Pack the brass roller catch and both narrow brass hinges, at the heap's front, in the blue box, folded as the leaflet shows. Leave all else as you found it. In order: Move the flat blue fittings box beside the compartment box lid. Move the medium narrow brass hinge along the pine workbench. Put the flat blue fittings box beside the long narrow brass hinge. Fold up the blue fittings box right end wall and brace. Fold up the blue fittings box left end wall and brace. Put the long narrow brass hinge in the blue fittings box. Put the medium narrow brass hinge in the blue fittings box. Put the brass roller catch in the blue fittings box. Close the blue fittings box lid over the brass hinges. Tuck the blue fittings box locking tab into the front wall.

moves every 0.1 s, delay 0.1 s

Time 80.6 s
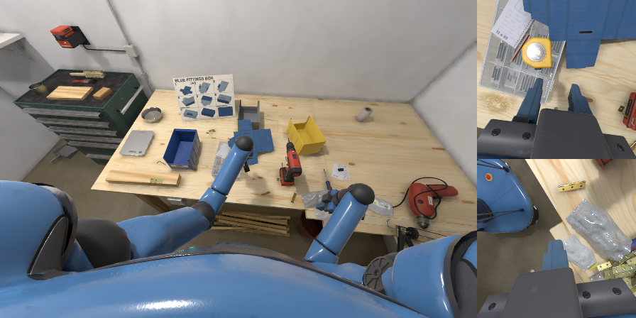C557 R594689305483598509546500589000e556654240 L505685371499594534600503496039e467645283

L520511482496516502500
L519511482497516502500
L519510481497517501500
L519509481496517501500
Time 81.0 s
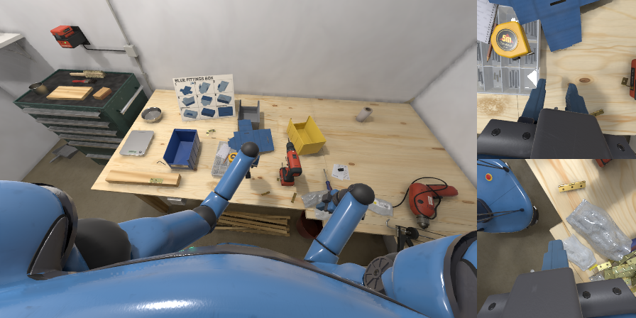C557 R594689305483598509546500589000e556654240 L514690363504596529596505471033e468646280

L519510481496516502500
L519510482497516502500
L520510481497517502500
L519510481496517502500
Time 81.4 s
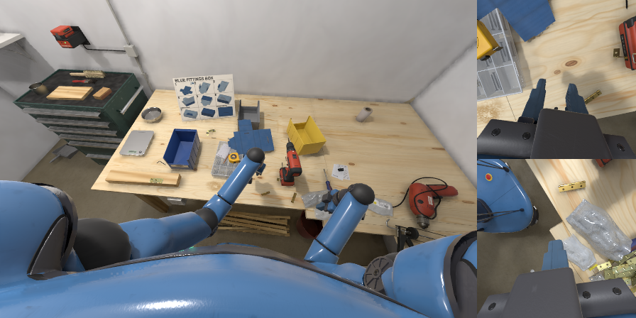C557 R594689305483598509546500589000e556654240 L523694355508597522585505447033e470646279

L519510481496516501500
L519510482497516501500
L519510482497517502500
L519509481496517502500
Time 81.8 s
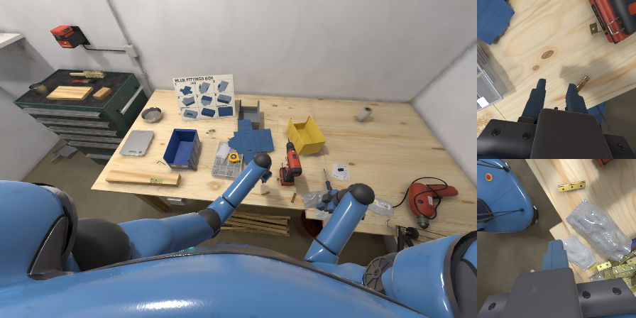C557 R594689305483598509546500589000e556654240 L531699347510598515568504427033e473646278

L518510481496516502500
L518510481497516501500
L515508484497514501500
L511506488498510501500
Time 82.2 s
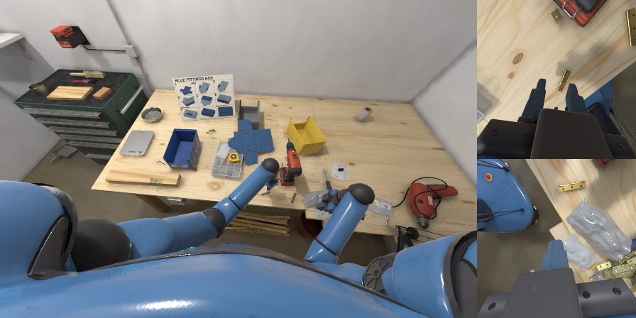C557 R594689305483598509546500589000e556654240 L540703338510599507548501412033e477644278

L506503494499505500500
L502500498499502500500
hold
hold
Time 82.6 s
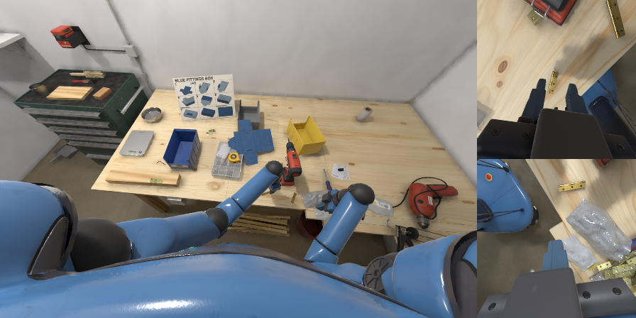C557 R594689305483598509546500589000e556654240 L543705335509600504538500408033e479643278

hold
hold
L499509499500501500500
L498519500500502500500
L498523500500502500500
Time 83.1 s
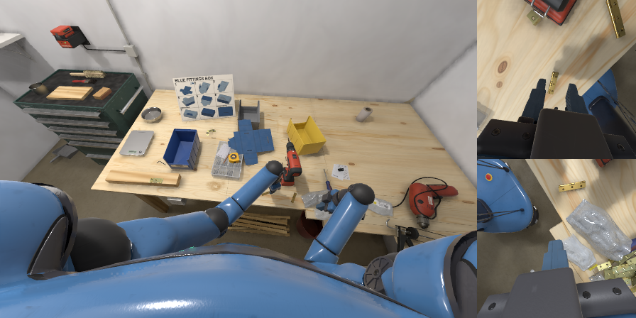C557 R594689305483598509546500589000e556654240 L543707335509600503538500407033e479643278

L499521500500502500500
L499517500
L500513500
L501511500
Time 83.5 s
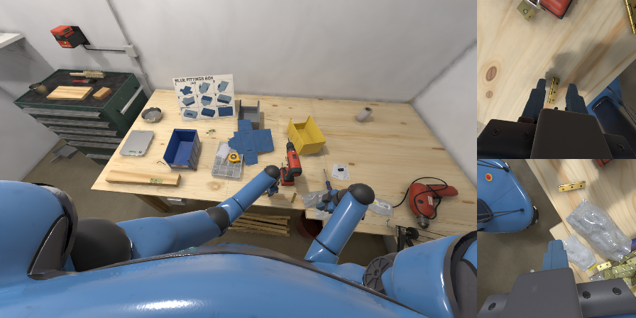C557 R594689305483598509546500589000e556654240 L542716335509600503535499406033e479643279

L501509500
L500505500
L500503500501500500495
hold
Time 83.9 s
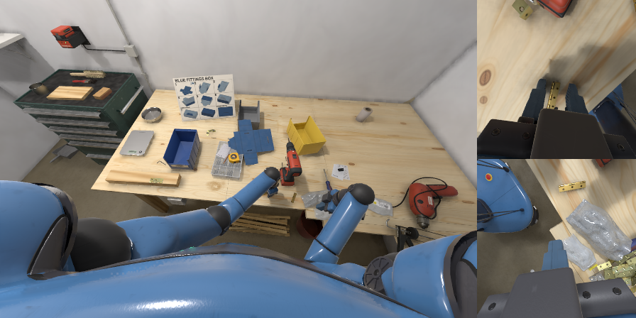C557 R594689305483598509546500589000e556654240 L542719335509600503536500407033e480642280

hold
hold
L500503501500500499495
hold
